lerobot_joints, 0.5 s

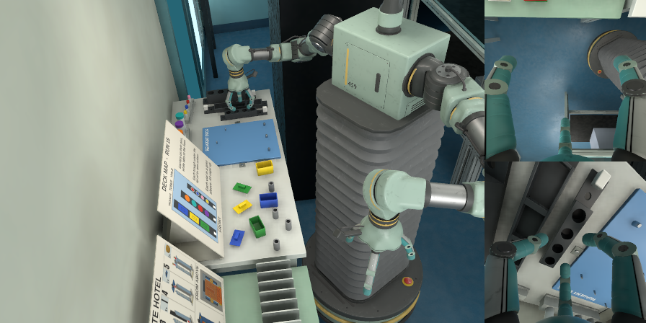R joints 145 134 -133 106 101 -126 -33, 178 -602 66, 0 0 -100, 50 87 0, 58, tips 0 -37 146, 32 19 146, -32 19 146. L joints 83 65 -75 105 -133 124 -93, 455 381 270, 0 0 -100, 0 -100 0, 142, tips 0 82 147, 71 -41 147, -71 -41 147. Torso joints 511. Base. Camera 962 723 1136, -36 -64 -67, -81 57 -11
{"right_j1.pos": 145.3, "right_j2.pos": 134.4, "right_j3.pos": -133.2, "right_j4.pos": 105.5, "right_j5.pos": 100.8, "right_j6.pos": -126.1, "right_j7.pos": -33.3, "right_grip.pos": 41, "right_thumb_x.pos": 0.0, "right_thumb_y.pos": -36.9, "right_thumb_z.pos": 146.4, "right_index_x.pos": 31.6, "right_index_y.pos": 18.5, "right_index_z.pos": 146.1, "right_middle_x.pos": -32.2, "right_middle_y.pos": 18.5, "right_middle_z.pos": 146.3, "left_j1.pos": 83.4, "left_j2.pos": 64.6, "left_j3.pos": -74.8, "left_j4.pos": 104.7, "left_j5.pos": -133.5, "left_j6.pos": 123.7, "left_j7.pos": -93.3, "left_grip.pos": 100, "left_thumb_x.pos": 0.0, "left_thumb_y.pos": 82.0, "left_thumb_z.pos": 146.6, "left_index_x.pos": 71.1, "left_index_y.pos": -41.0, "left_index_z.pos": 146.5, "left_middle_x.pos": -71.1, "left_middle_y.pos": -41.1, "left_middle_z.pos": 146.5, "t1.pos": 510.7, "forward.pos": 0.0, "left.pos": 0.0, "turn_left.pos": 0.0}

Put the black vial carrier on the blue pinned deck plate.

{"right_j1.pos": 146.8, "right_j2.pos": 136.0, "right_j3.pos": -134.9, "right_j4.pos": 104.9, "right_j5.pos": 98.1, "right_j6.pos": -124.6, "right_j7.pos": -35.0, "right_grip.pos": 41, "right_thumb_x.pos": 0.0, "right_thumb_y.pos": -37.2, "right_thumb_z.pos": 146.4, "right_index_x.pos": 31.8, "right_index_y.pos": 18.8, "right_index_z.pos": 146.2, "right_middle_x.pos": -31.8, "right_middle_y.pos": 18.6, "right_middle_z.pos": 145.9, "left_j1.pos": 83.4, "left_j2.pos": 64.6, "left_j3.pos": -74.8, "left_j4.pos": 104.7, "left_j5.pos": -133.5, "left_j6.pos": 123.7, "left_j7.pos": -93.3, "left_grip.pos": 100, "left_thumb_x.pos": 0.0, "left_thumb_y.pos": 82.0, "left_thumb_z.pos": 146.6, "left_index_x.pos": 71.1, "left_index_y.pos": -41.0, "left_index_z.pos": 146.5, "left_middle_x.pos": -71.1, "left_middle_y.pos": -41.1, "left_middle_z.pos": 146.5, "t1.pos": 510.7, "forward.pos": -0.1, "left.pos": 0.2, "turn_left.pos": 0.0}
